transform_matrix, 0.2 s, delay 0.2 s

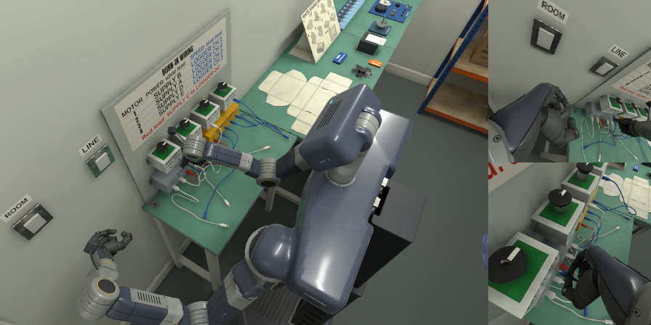R 575 -55 198, 37 34 -87, 5 -94 -35, 0, tips 18 35 107, 19 55 108, 7 45 62, -10 43 56, -22 42 51. L 496 315 371, 8 -87 -48, -94 -23 26, 11, tips 17 -28 106, 17 -66 108, 7 -43 74, -10 -40 66, -21 -39 60. Base. Camera 30 464 1216, 28 -51 -81, -86 -51 2
right matrix: 0.929 0.053 0.365 0.575 -0.081 -0.937 0.341 -0.055 0.360 -0.346 -0.866 0.198; gripper: 0.000; thumb: 0.018 0.035 0.107; index: 0.019 0.055 0.108; middle: 0.007 0.045 0.062; ring: -0.010 0.043 0.056; little: -0.022 0.042 0.051
left matrix: 0.335 -0.938 0.084 0.496 -0.431 -0.233 -0.872 0.315 0.838 0.256 -0.483 0.371; gripper: 0.011; thumb: 0.017 -0.028 0.106; index: 0.017 -0.066 0.108; middle: 0.007 -0.043 0.074; ring: -0.010 -0.040 0.066; little: -0.021 -0.039 0.060
base: 0.000 0.000 0.000

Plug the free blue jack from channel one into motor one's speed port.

right matrix: 0.929 0.053 0.366 0.580 -0.081 -0.937 0.341 -0.054 0.361 -0.347 -0.866 0.198; thumb: 0.019 0.041 0.104; index: 0.019 0.049 0.105; middle: 0.007 0.046 0.063; ring: -0.011 0.043 0.056
left matrix: 0.335 -0.938 0.084 0.496 -0.431 -0.232 -0.872 0.315 0.838 0.256 -0.483 0.371
